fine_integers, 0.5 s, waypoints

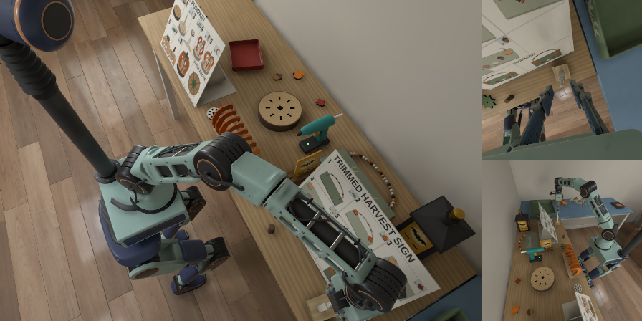R 339 -527 199, 0 0 -100, -16 -99 0, 43. Base. Camera 88 -495 1061, 22 43 -87, 89 -45 0
33866,-52697,19947,31315,-2467,42,4250,0,0,0

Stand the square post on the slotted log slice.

33770,-52651,11650,31330,-2471,42,4250,-7,-4,0
